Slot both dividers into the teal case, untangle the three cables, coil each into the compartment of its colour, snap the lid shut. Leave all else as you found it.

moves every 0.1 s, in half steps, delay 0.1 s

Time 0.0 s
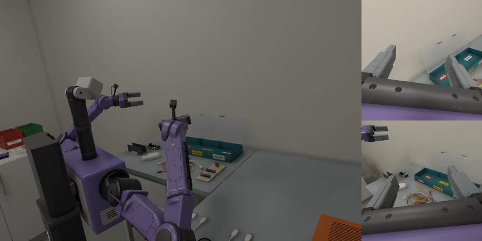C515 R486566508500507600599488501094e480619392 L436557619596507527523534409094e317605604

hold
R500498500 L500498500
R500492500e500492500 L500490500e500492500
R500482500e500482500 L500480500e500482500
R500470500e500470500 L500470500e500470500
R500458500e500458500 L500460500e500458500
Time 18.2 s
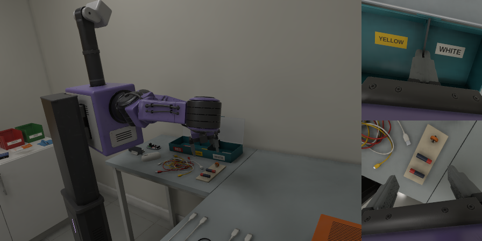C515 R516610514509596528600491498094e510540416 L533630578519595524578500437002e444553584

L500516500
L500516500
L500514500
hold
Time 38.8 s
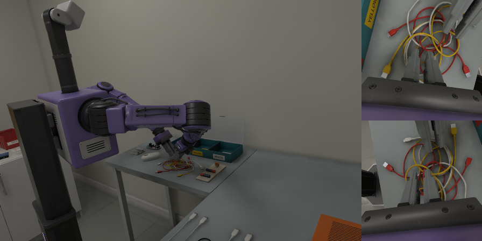C515 R480627546454576546571500571013e506549445 L476630562544585471445500416014e386539607

R492538506 L505538496
R494528505 L502526496
L500516497
hold
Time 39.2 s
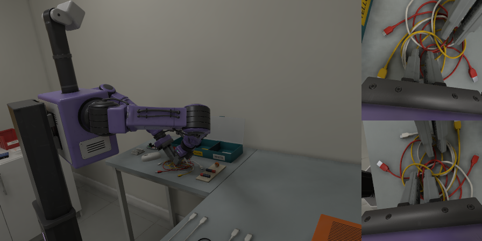C515 R479633547454576546571500571013e505552447 L477636561544585471445500416014e389543606

hold
L500500500
R500500500500500500487 L500500500500500500486
hold
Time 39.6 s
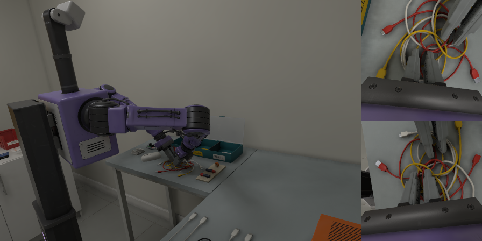C515 R479634547455576546571500571013e505553448 L477637561544585471445500416014e389543606

hold
hold
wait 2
R500494500 L486496508
R500490500 L473492517
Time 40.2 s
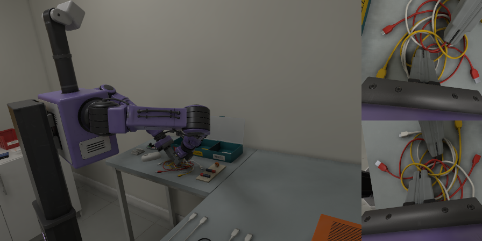C515 R479634547455576546571500571002e505553448 L477637561544585471445500416001e389543606

R500486500 L460490527
R499484498 L454488528
L451488531
L450488529
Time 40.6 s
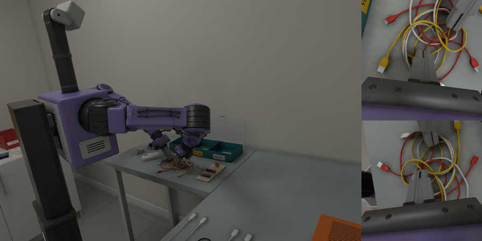C515 R479632547455577546571500571002e505552447 L471635565545585471445500416001e384542609

L452488530
L456488527
L467492519
hold
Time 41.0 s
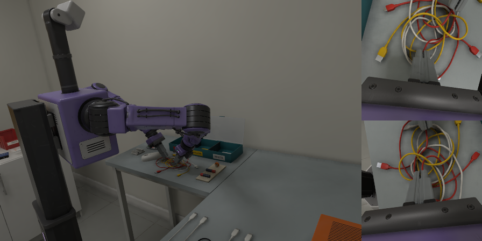C515 R479632547454576546571500571002e505551447 L464633569545585471445500416001e376540612

hold
L497500502
hold
hold
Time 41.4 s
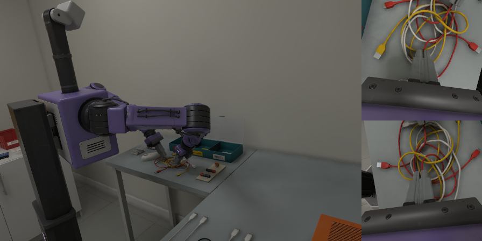C515 R479632547454576546571500571002e505551447 L462633570544585471445500416001e373539612

hold
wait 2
R511500487 L498498511
R521500475 L496496522
R530500463 L494496532
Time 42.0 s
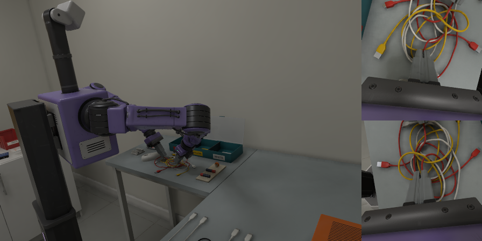C515 R480632546455576546571500571002e505551447 L462633571544585471445500416001e373539612

R533498461 L493496537
R525498470 L491496539
L493496537
L494496526
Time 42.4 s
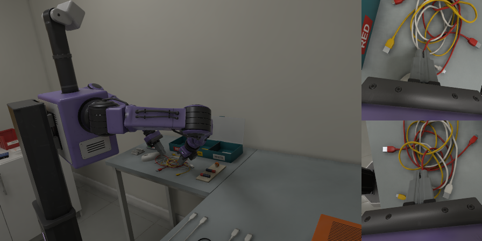C515 R484632540455576546571500570002e505551441 L461632577544585471445500416001e370540613

L497498517
R502500499
hold
hold
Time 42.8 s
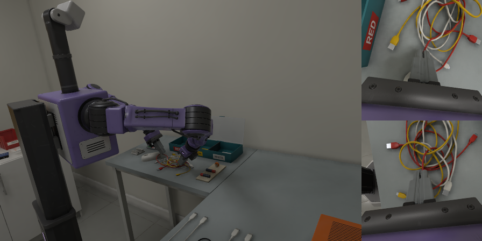C515 R484632540454576546571500571002e505551440 L460632579544585471445500416001e368540613

hold
R500500500500500500512
hold
hold
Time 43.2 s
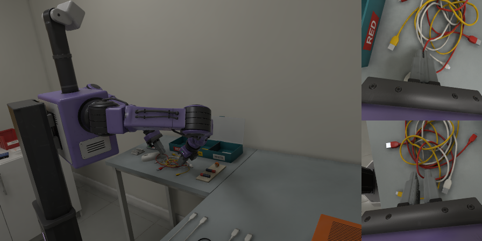C515 R485632540454576546571500571014e505551440 L460632579544585471445500416001e368540613

hold
R499496498
R502476496
R502456499499502498529
R485452521493506493500
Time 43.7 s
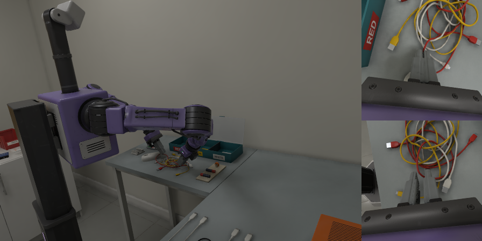C515 R485631540454576546571500571014e505551440 L460632579544585471445500416001e368540613

R464464549485510486500
R439486579478514479500
R426504596474516477500
R428514594474516477500
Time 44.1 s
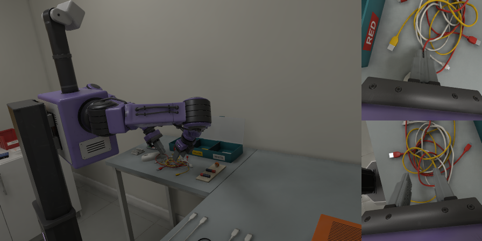C515 R481625545461581543574501567043e506545446 L461632579544585471445500416001e368540613

R437514580478516479500
R459510552
R477504529 L499498498
hold
